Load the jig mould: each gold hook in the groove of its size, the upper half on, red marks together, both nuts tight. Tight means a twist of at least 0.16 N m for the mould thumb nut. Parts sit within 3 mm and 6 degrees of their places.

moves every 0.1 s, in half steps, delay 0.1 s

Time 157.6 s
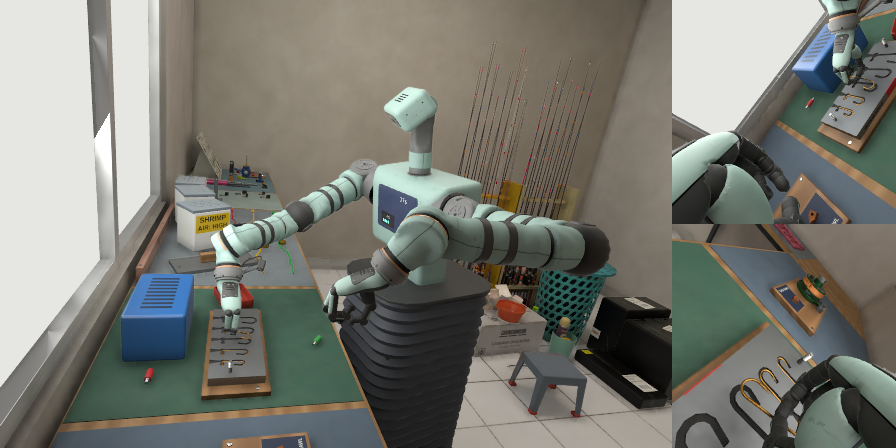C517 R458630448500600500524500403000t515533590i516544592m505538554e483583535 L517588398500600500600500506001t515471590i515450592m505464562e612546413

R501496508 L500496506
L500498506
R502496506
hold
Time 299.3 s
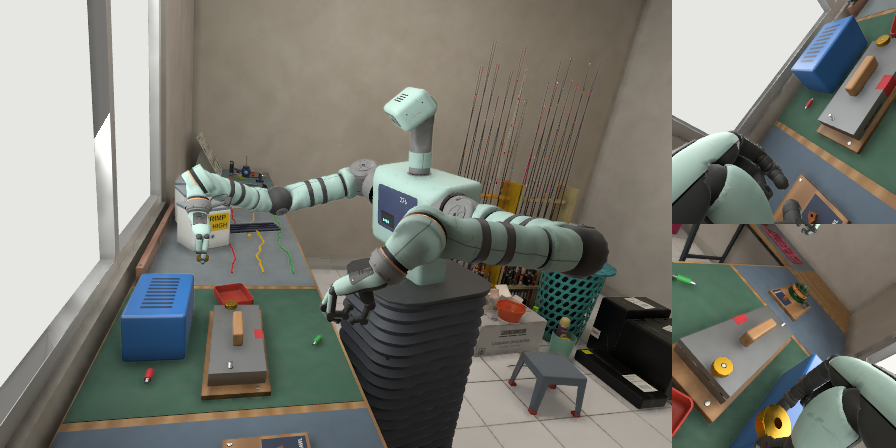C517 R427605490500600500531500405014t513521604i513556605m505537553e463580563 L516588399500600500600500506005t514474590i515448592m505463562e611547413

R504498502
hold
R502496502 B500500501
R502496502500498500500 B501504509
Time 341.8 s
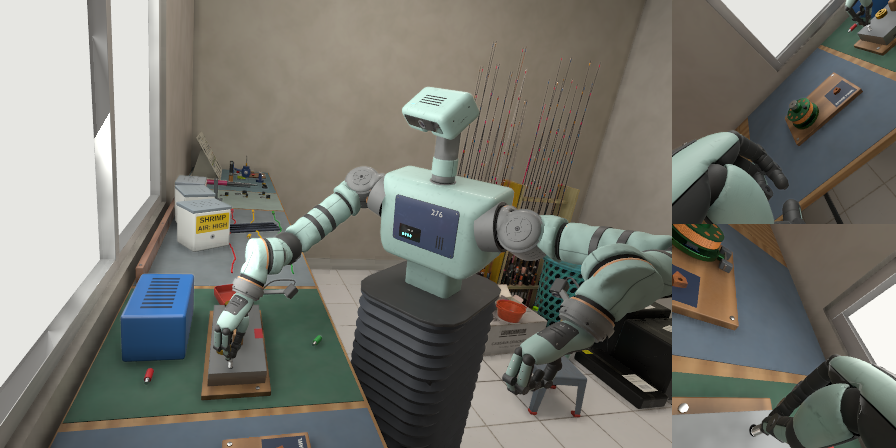C517 R464624421500600500450500413000t515536604i514546606m505537562e477600513 L580588367500600500592500540005t514474590i515448592m505463562e664547414

R500496504t500518492i503480491m500500498
Rt500517493i503483492
Rt500502498i501497498m500500499
Rt499484500i498514500m500500501
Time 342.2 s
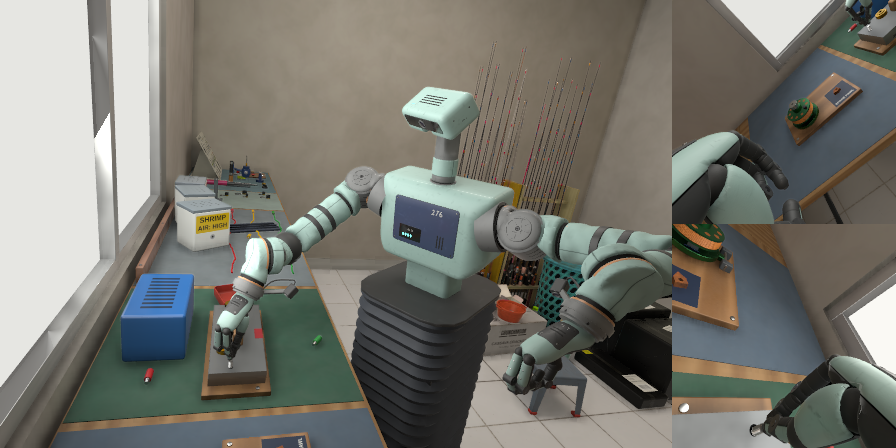C517 R464624421500600500450500413000t514537604i515544605m505537560e477600513 L580588367500600500592500540005t514474590i515448592m505463562e664547414

Rt499476500i498521500m500500502
hold
Rt499488500
hold
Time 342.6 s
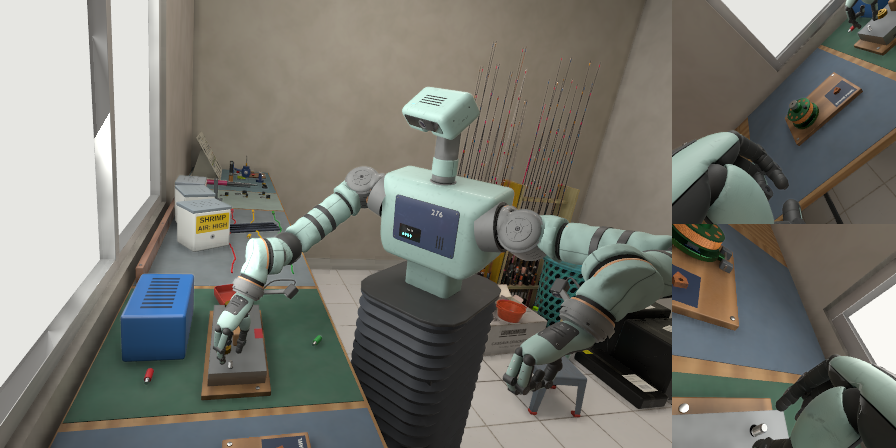C517 R464624421500600500450500413023t513515604i513564606m505537562e477600513 L580588367500600500592500540005t514474590i515448592m505463562e664547414

hold
Ri500499500
Rt500501501
hold
Rt500501500
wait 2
R501504503500484500500
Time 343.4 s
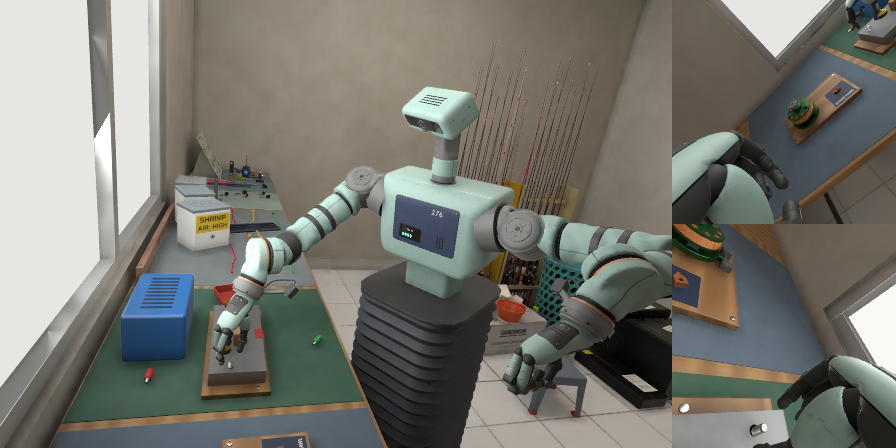C517 R464624421500600500450500413023t513515604i513564606m505537562e477600513 L580588367500600500592500540005t514474590i515448592m505463562e664547414

R501510503500468500500
R498512504498460499500
R498512504498458499500
R499508502498466499500
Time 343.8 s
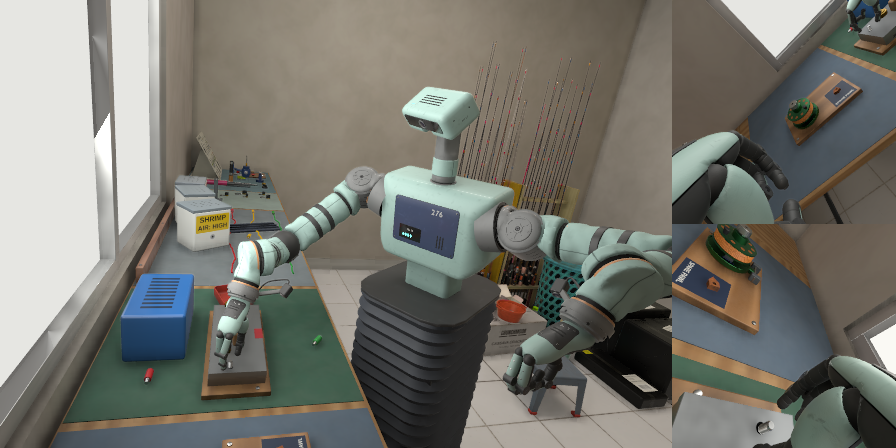C517 R464627421500600500476500403023t513515604i513564606m505537562e475600515 L579588367500600500592500540005t514474590i515448592m505463562e664547414

R501504503498478499500
R501500503500490500500
hold
R501498503
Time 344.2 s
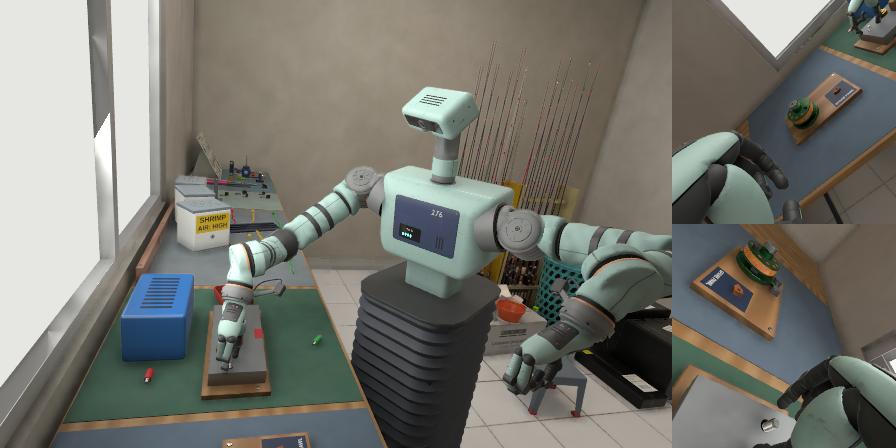C517 R464628421500600500486500401023t513515604i513564606m505537562e475599516 L580588367500600500592500540005t514474590i515448592m505463562e664547414

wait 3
Rt500505500i500495500
hold
Ri500495500
Rt500504500i500494500
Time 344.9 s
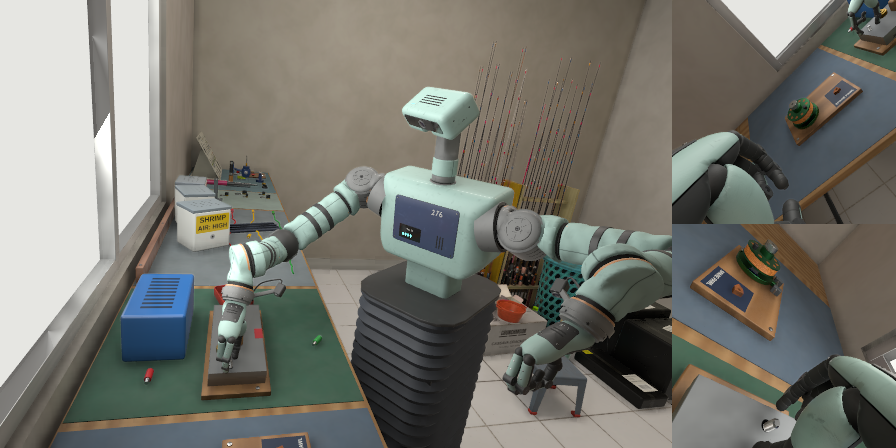C517 R464629421500600500486500401018t513518604i513560606m505537562e475600516 L580588367500600500592500540005t514474590i515448592m505463562e664547414

Rt500504500i500494500
Ri500494500
Rt500504500i500494500
Rt500504500i500494500
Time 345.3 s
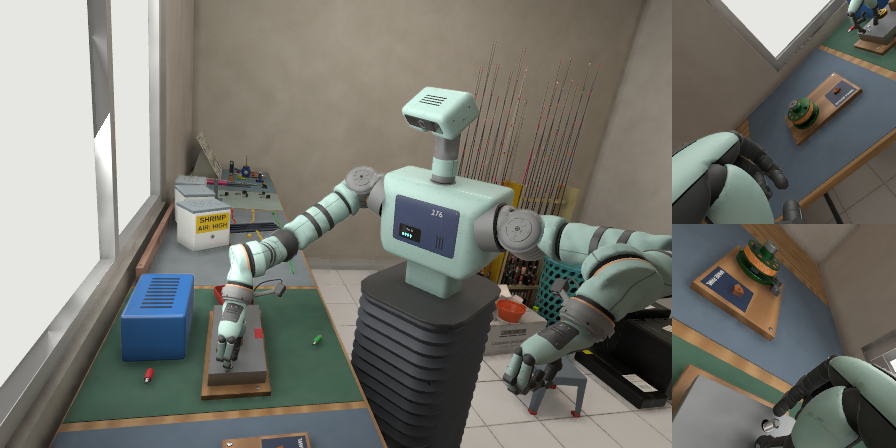C517 R464629421500600500486500401010t513522604i513554606m505537562e475600516 L580588367500600500592500540005t514474590i515448592m505463562e664547414

Rt500504500i500494500
Rt500504500i501493500
Rt500504500i501493499
Rt500504500i500498499
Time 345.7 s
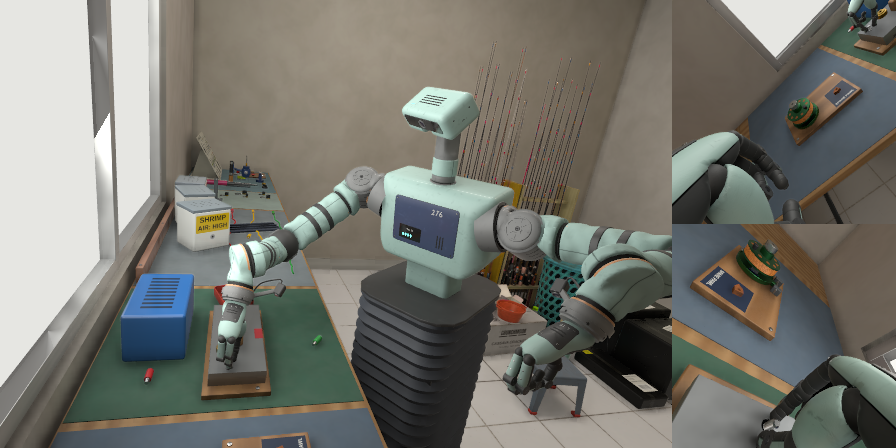C517 R464629421500600500486500401003t513527604i514548607m505537562e475599516 L580588367500600500592500540005t514474590i515448592m505463562e664547414

Rt500505500
Rt500505500
R500496504500512500500t500501499i501497499
R500496504500532500500t501511496i503485495m500500499
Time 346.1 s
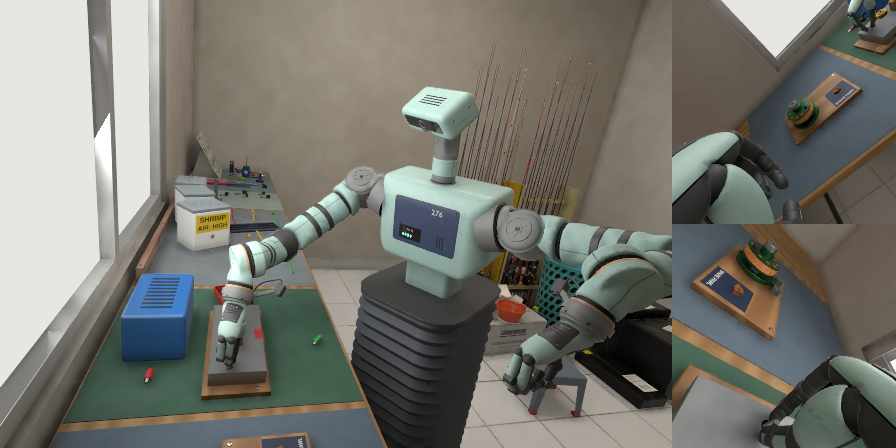C517 R464629421500600500485500401000t513531605i513548606m505537562e475600516 L580588367500600500592500540005t514474590i515448592m505463562e664547414

R501496503500544500500t502521490i505475488m500500497
R499496502500550500500t503527486i506469482
R498496504499540502500m500500497
R498496504499518502500t503521491i504477488m500500497
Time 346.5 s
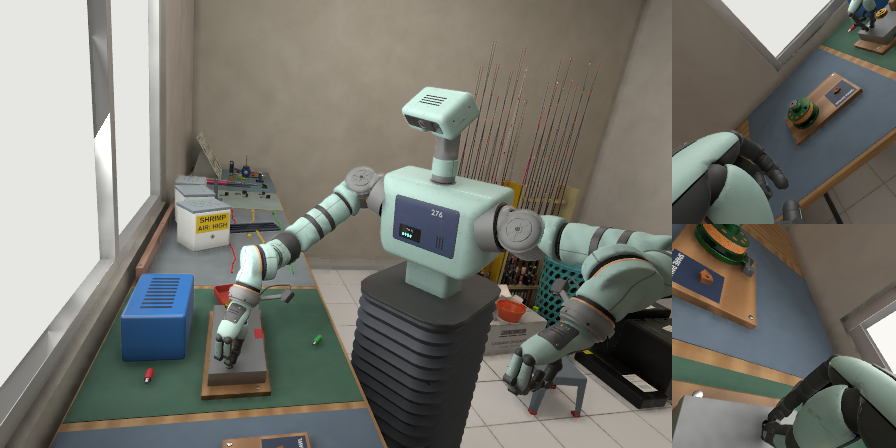C517 R464629421500600500454500411000t512532604i514545605m505537559e478602514 L580588367500600500592500540005t514474590i515448592m505463562e664547414

R497496505t505522490i505476488
Rt506525488i505474486m500500497
Rt506527486i506471483
R497490505m500500498
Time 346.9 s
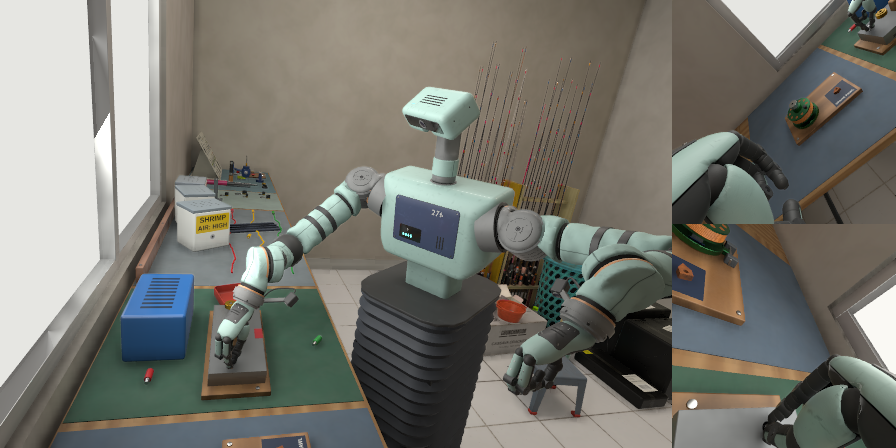C517 R465629421500600500450500413000t511532604i514545606m505537556e478602514 L580588367500600500592500540005t514474590i515448592m505463562e664547414

R497480505m500500498
R497474505t507527486m500500498
R495472506
R494482508t501522488i505475484m500501499
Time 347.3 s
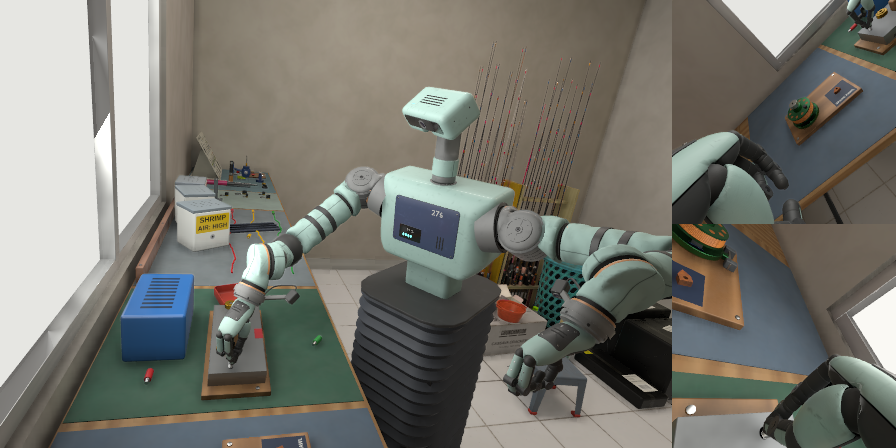C517 R465626420500600500450500413000t515537602i514541604m505537554e478601513 L580589367500600500592500540005t514474590i515448592m505463562e664547414

Rt501522488i506474484
hold
Ri506473483
hold
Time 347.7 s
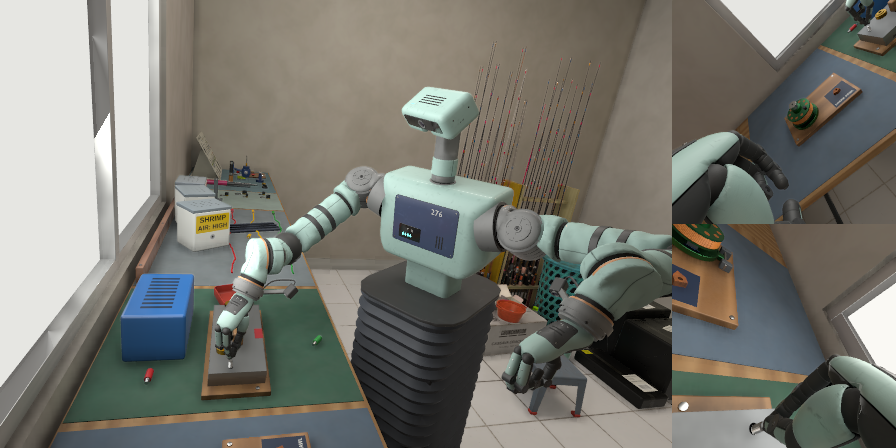C517 R464624421500600500450500413000t515537602i514543605m505538553e477601513 L579588367500600500592500540005t514474590i515448592m505463562e664547414

hold
Rt501521488i506474484m500500499
Rt501517490i505477487
Rt499505496i502491495m500500502
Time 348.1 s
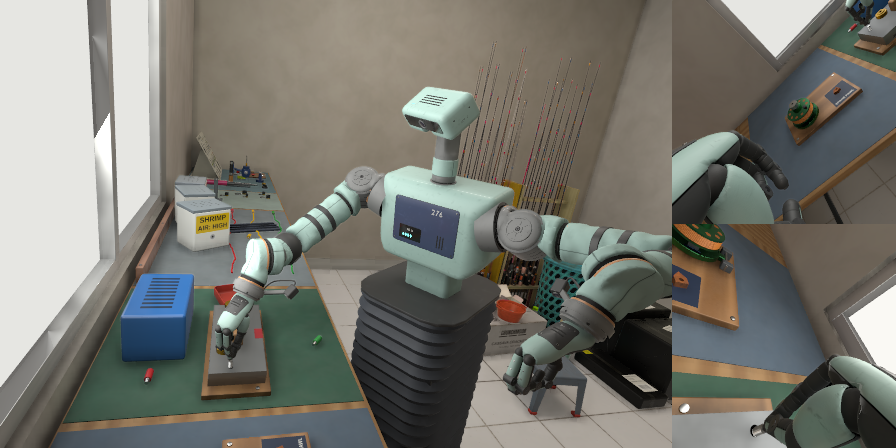C517 R464624421500600500450500413000t515537602i514543605m505538553e477601513 L580588367500600500592500540005t514474590i515448592m505463562e664547414

Rt498486501i499512501m500499506
Rt498476502i498524502m500498507
Rt498477502i498523502m500499507
Rt499485501
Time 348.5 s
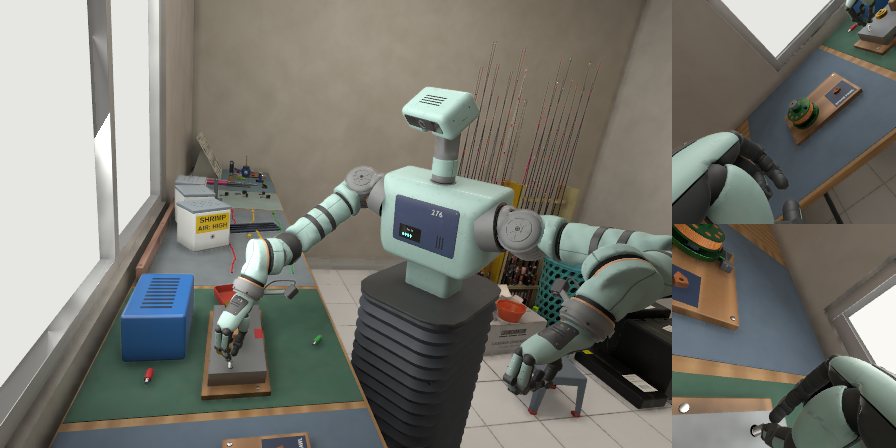C517 R464624421500600500450500413013t513522603i513558607m505536559e477601513 L580588367500600500592500540005t514474590i515448592m505463562e664547414

Rt500495500
Rm500500501
Ri500499499
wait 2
Rt500501501
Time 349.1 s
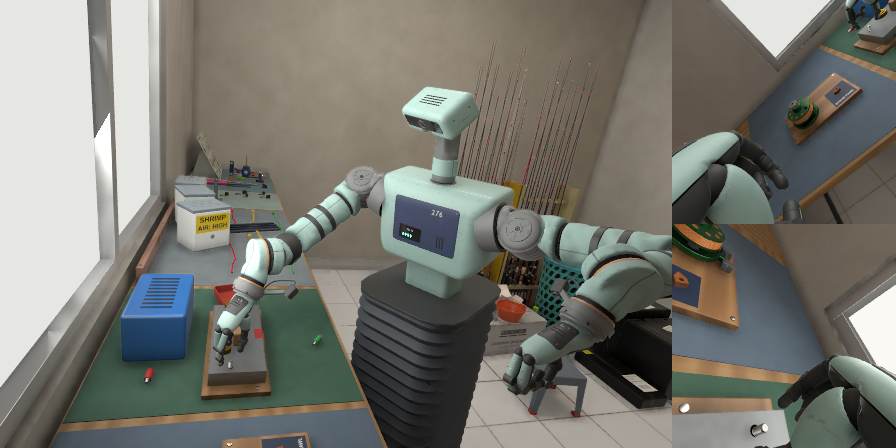C517 R464624421500600500450500413024t513514605i513565606m505536562e477601513 L580588367500600500592500540005t514474590i515448592m505463562e664547414

Ri500499500
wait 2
Rt500501500 Li499499501
Lt500503505i498494507
Lt500515513i497482513
Lt500526514i497471511
Lt499529508i500474505
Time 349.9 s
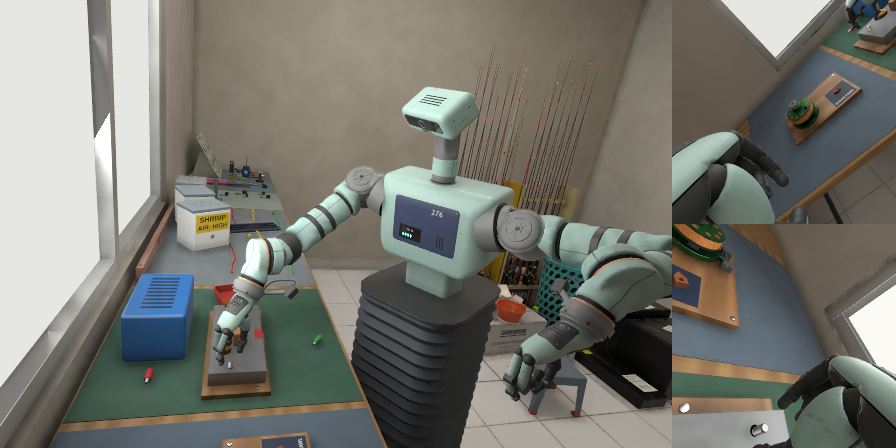C517 R464624421500600500450500413024t513514605i513565606m505536562e477601513 L580588367500600500592500540028t515487603i512429605m505463562e664547414

Lt498522501i501482499
Lt498513498
Lt499506498
Lt500503499
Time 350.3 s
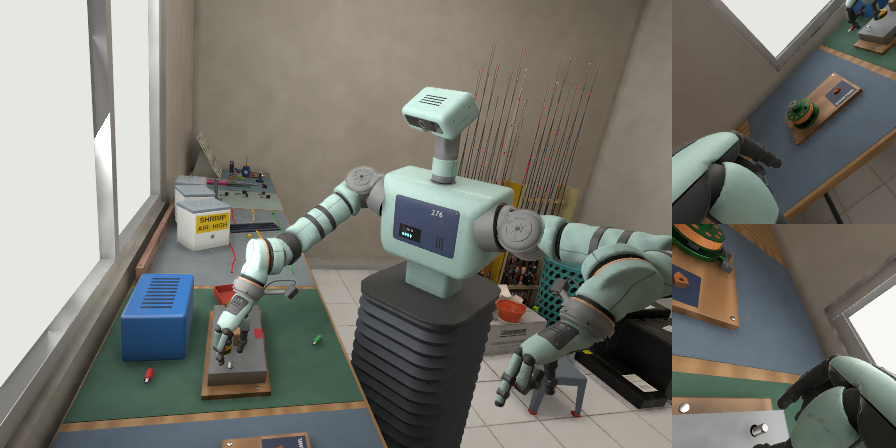C517 R464624421500600500450500413023t513514605i513565606m505536562e477601513 L580588367500600500592500540059t513509604i513412604m505463562e664547414

R501494503t500498500i500502500 L497498505t500495501i500507502
R501486503t500497500i500503500 L483500514t500488501i500513501
R501476503t500497500 L462502524t500484501i500516501
R498464504 L437506535500502500500t500488500i500512500
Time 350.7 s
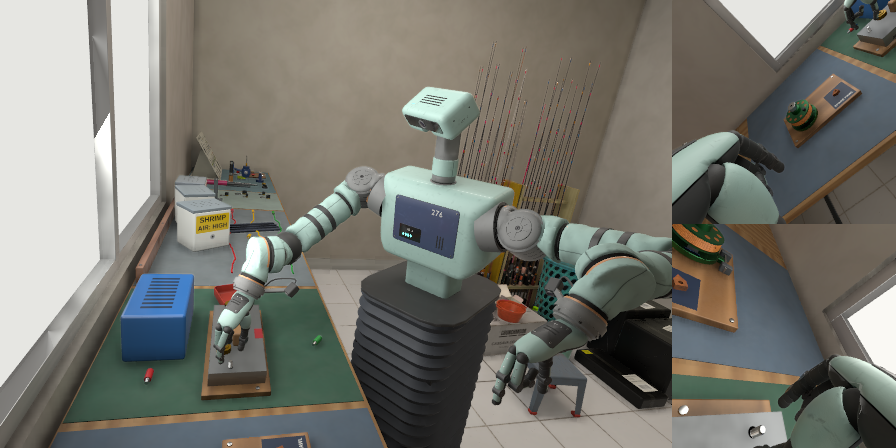C517 R464622421500600500450500413027t513512605i513567606m505536562e477600513 L575589370500600500592500540043t513499605i513424605m505463562e662550412

R498452504 L419508546500506500500t500490500i500505500
R500436509501500498500 L407510554500508500500i500505500
R505428518502502496500 L404512555500508500500t500495500i500505500
R512432536502504490500 L406512556499508502500t501485498i501516498m500500498
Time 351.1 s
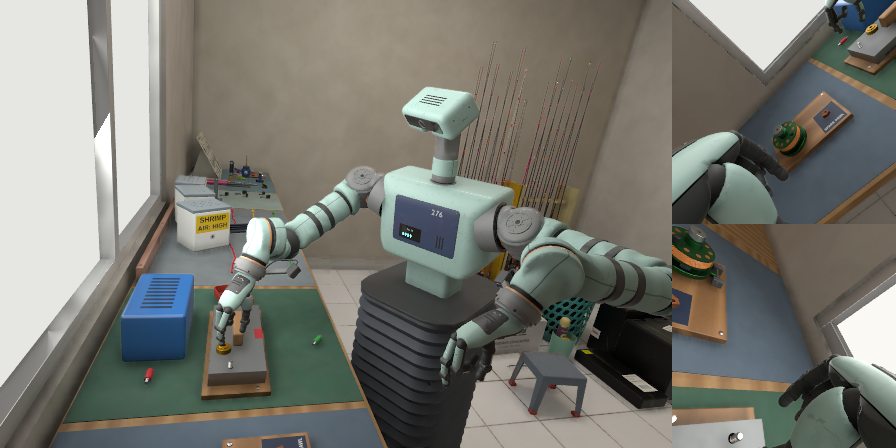C517 R465609423501600500450501414028t513511605i513568606m505536562e475596511 L556592380501600500594499535029t513490605i513432605m505463562e648560403

R518444557504506482500 L406510555499510502500t500499500i500502500m500500501
R522462572506508478500 L405510557499510502500i500496500m500500501
R526478578506508477500 L403512556499508502500
R525484580507508475500 L404512555500508500500
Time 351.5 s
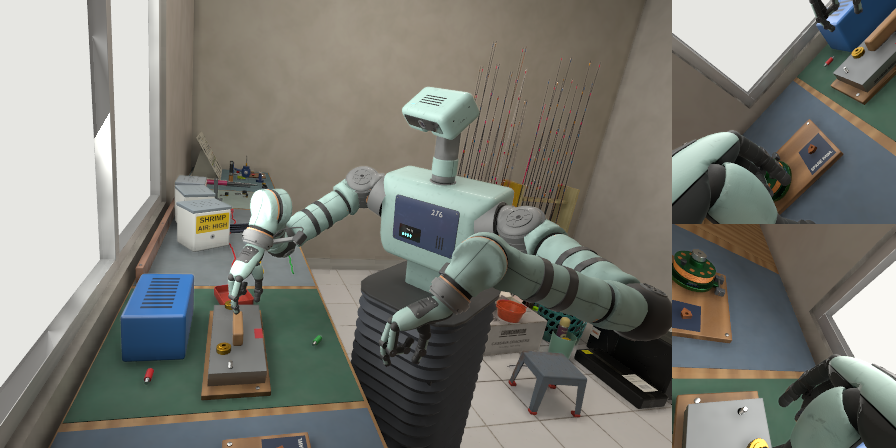C517 R470601437516599503446511416028t513511605i513568606m505536562e472597517 L534596392500600500596500529026t513487605i513433605m505463562e629567398

R525488580507508475500 L405512553500508500500
R526490581507508475500 L405512553499508502500t500501500
R528488582509510476500 L406512556499510502500
R528488582509510476500 L406512556499510502500
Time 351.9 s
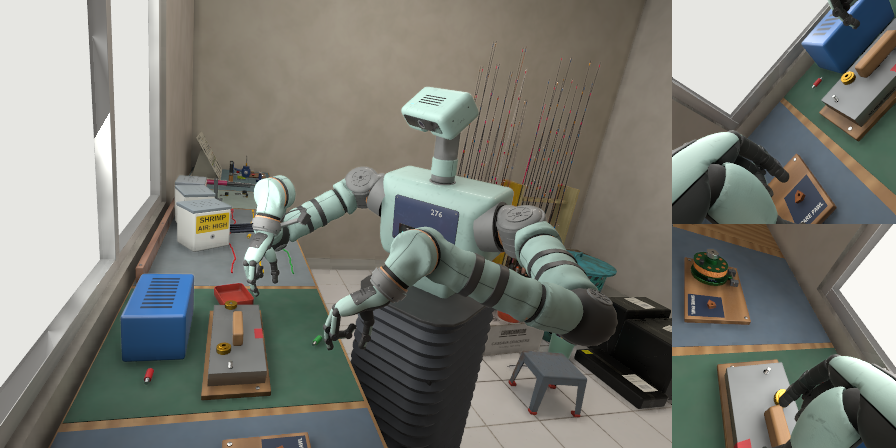C517 R476598454533594506444524421028t513511605i513568606m505536562e465595530 L513599404501600500597499522028t512489605i513432605m505463563e607571398

R526488581507508475500e475484568 L407512554499508502500
R526488581507508475500e481488569 L408514552501508503500
R526488576506508477500e483486569 L408514552501508503500
R525490569506506478500e488488565 L406514551499508502500
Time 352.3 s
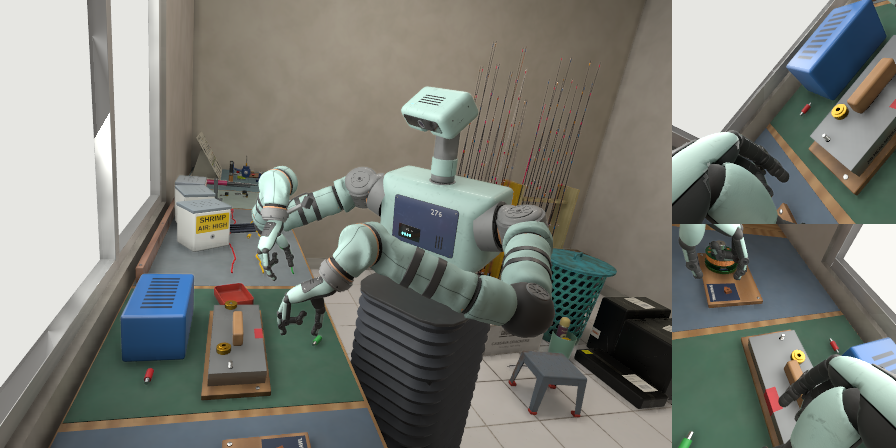C517 R482596471549587507444537426028t513511605i513568606m505536562e460591546 L491602415501600500599499516028t512489605i513432605m505463563e586573405

R522490561507506481500e494490557 L406512551499508502500
R518492550504504486500 L408512552501508503500
R516492541503502493500 L408514550501508503500
R513494528 L412524547499506502500
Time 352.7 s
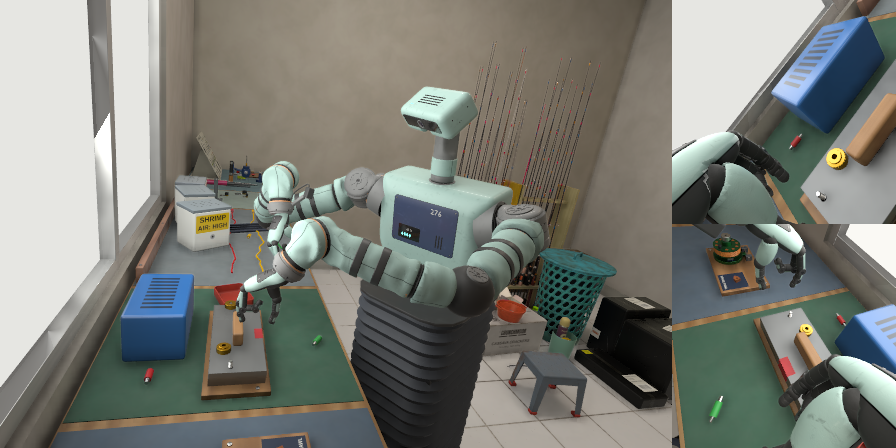C517 R486595483557582507446544429028t513511605i513568606m505536562e459589557 L470606427501600500600499509028t512489605i513432605m505463563e565572419

R509494518501500498500 L423536542
L451550526
R504498502501500498500 L477558511501500503500
L495548502
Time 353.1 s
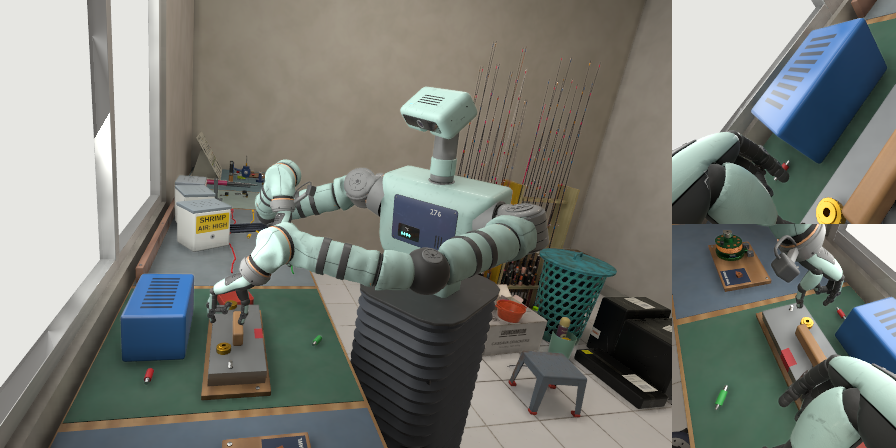C517 R487594485558581508446545429028t513511605i513568606m505536562e459588559 L457616434501600500600499508028t512489605i513432605m505463563e554573433

L503532497
L505514498
hold
hold
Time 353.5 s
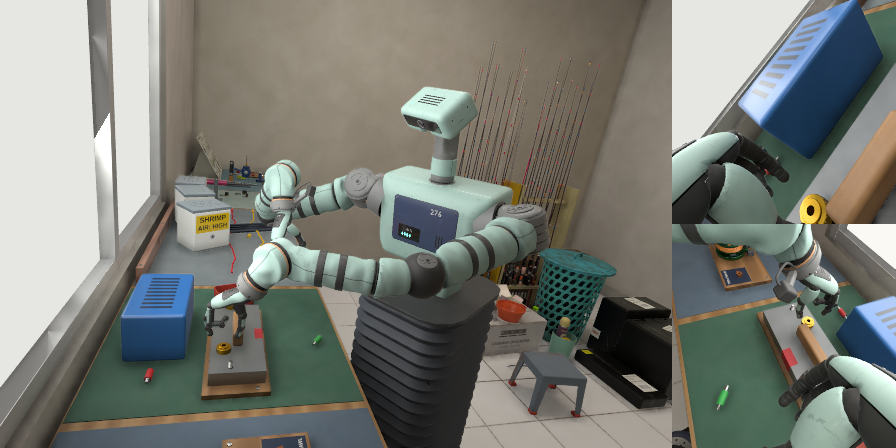C517 R487594485558581508446545429028t513511605i513568606m505536562e459588559 L457621434500600500600500508028t512489605i513432605m505463563e554576434

hold
hold
hold
R505496498 L505496498
hold
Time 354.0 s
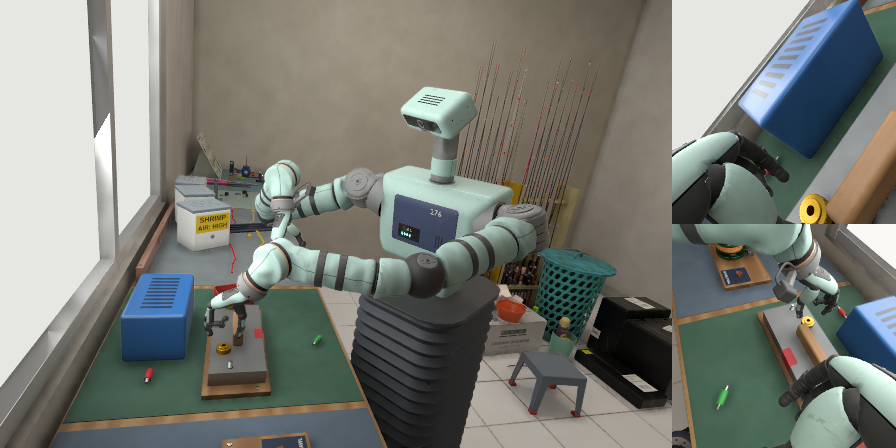C517 R487594485558581508446545429028t513511605i513568606m505536562e459588559 L457621433500600500600500508028t512489605i513432605m505463563e554576434

hold
hold
L506508501
L507522499
L506526501
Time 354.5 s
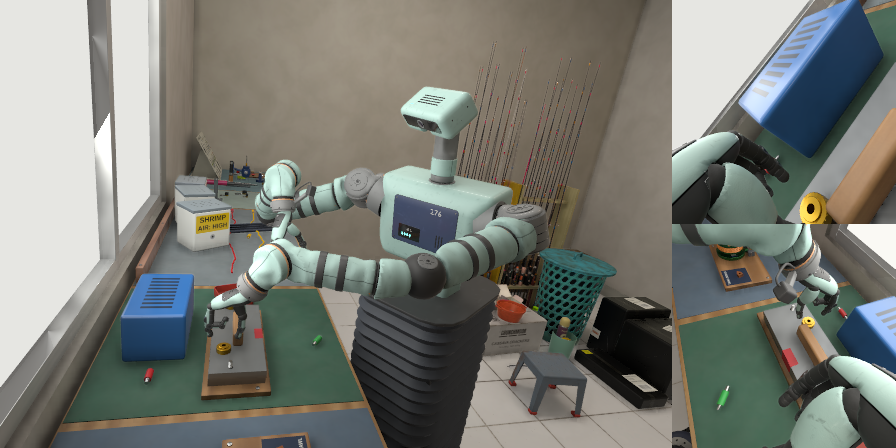C517 R487594485558581508446545429028t513511605i513568606m505536562e459588559 L457623433500600500600500508028t512489605i513432605m505463563e555577434

L506522501
L504516500499500502500
L504510500
L504504500
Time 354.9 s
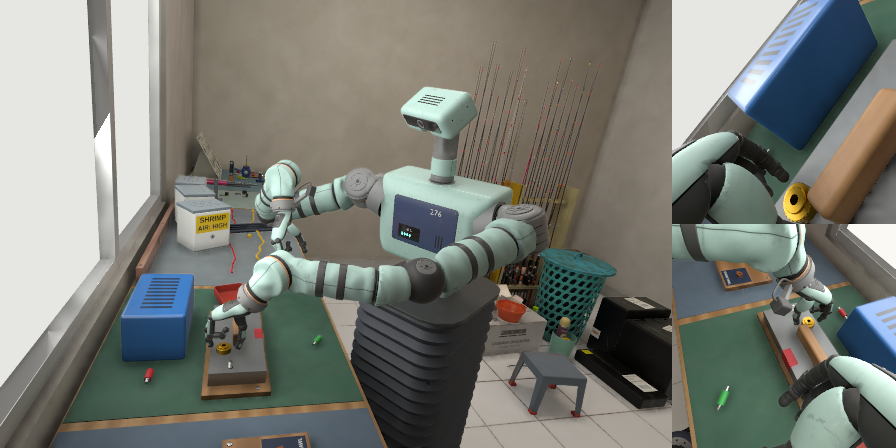C517 R487594485558581508446545429028t513511605i513568606m505536562e459588559 L458628433500600500600500508028t512489605i513432605m505463563e555579435

hold
L504496502
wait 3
Lt500495500i500505500
hold
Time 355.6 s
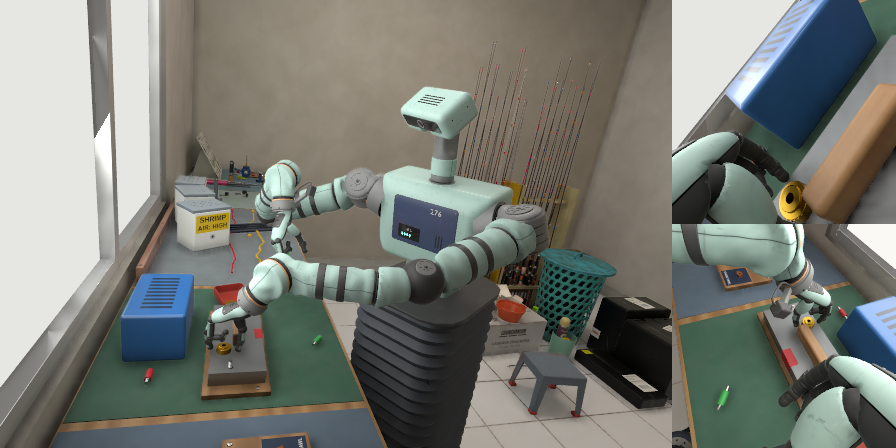C517 R487594485558581508446545429028t513511605i513568606m505536562e459588559 L458629433500600500600500508028t512489605i513432605m505463563e555579435

Lt500495500i500505500
Lt500495500i500504500
Lt500496500i500504500
Lt500496500i500504500
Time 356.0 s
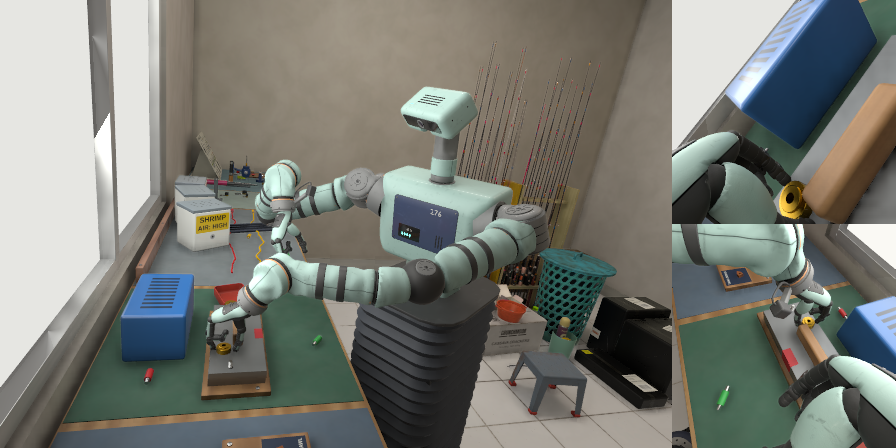C517 R487594485558581508446545429028t513511605i513568606m505536562e459588559 L458629433500600500600500508019t513483605i513438605m505463563e555579435

Lt500495500i500504500
Lt500495500i500504500
Lt500498500i500502500
Lt500495499i500504499m500500499
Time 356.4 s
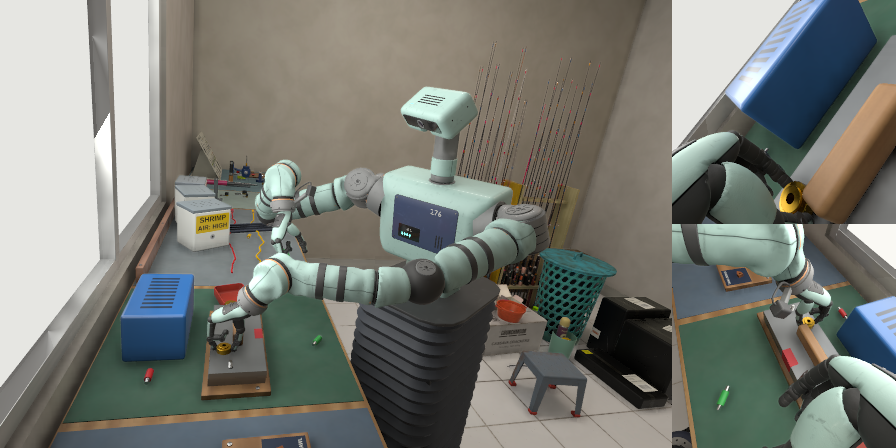C517 R487594484558581508446545429028t513511605i513568606m505536562e459588559 L458629433500600500600500508013t513478605i513442605m505463561e555579435

R503498499 Lt501490497i501509497m500500497
Lt501486496i501513496
Lm500500497
Li502513497m500500497
hold
Lm500500497
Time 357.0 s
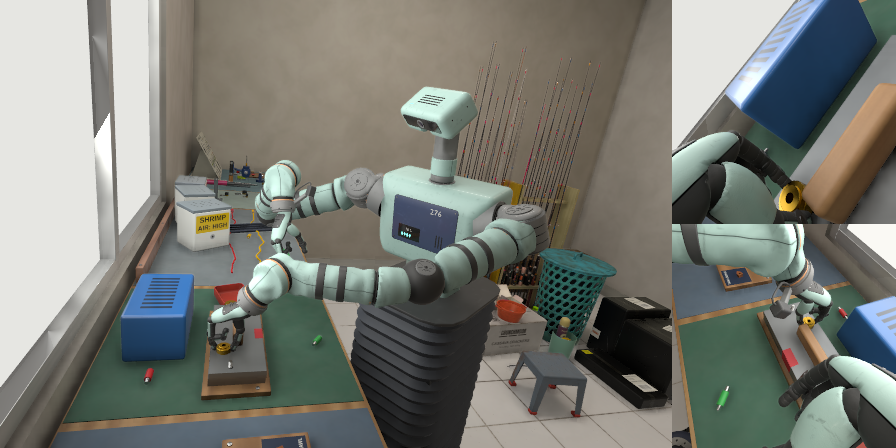C517 R487595484558581508446545429028t513511605i513568606m505536562e459588559 L458629433500600500600500508012t513478604i513442605m505463558e555579435

hold
hold
Lm500500498
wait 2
L504486500m500499498
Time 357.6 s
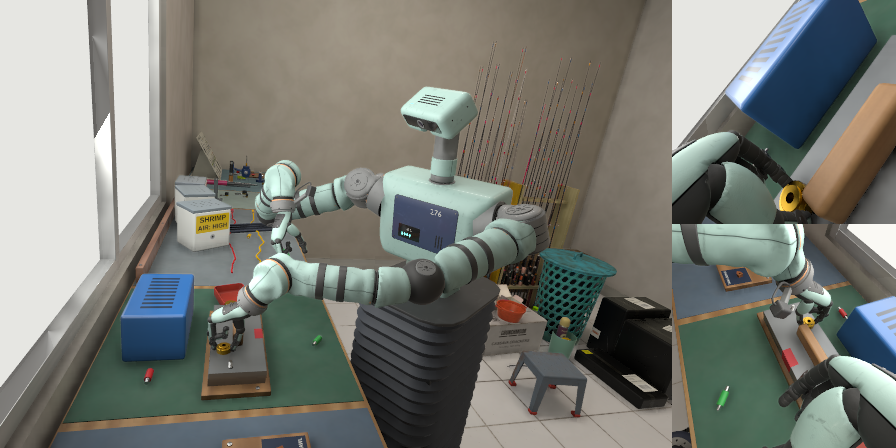C517 R487595484558581508446545429028t513511605i513568606m505536562e459588559 L458629433500600500600500508012t513478604i513442605m505463554e555579435

L504474500
L504456502
R503496497 L506440501502498501500
R497498483502502496500 L513430500510492511500
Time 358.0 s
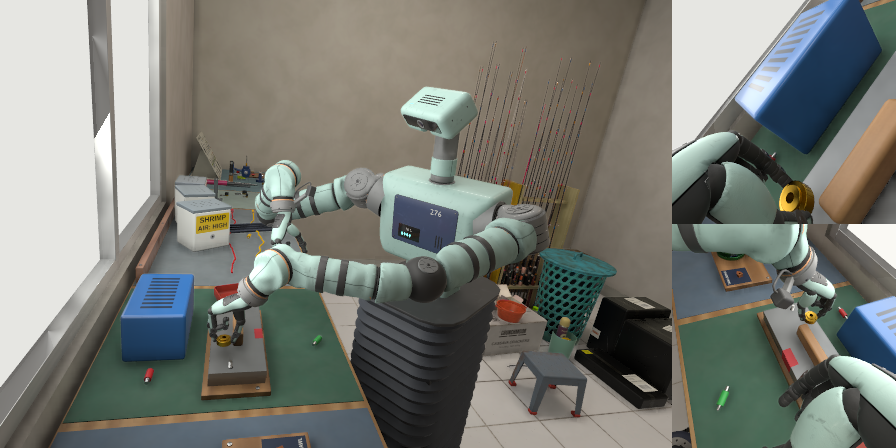C517 R487594484558581508446545429028t513511605i513568606m505536562e459588559 L458620433499600500600501509013t513478604i513442605m505462553e555576432

R492500465502504490500e501512465 L521428497518484524500
R488500450506508478500e503516455 L530442492523480531500
R482502443509512467500e505512452 L536458490527478532500
R480504442509514462500e507512452 L542468491528478535500
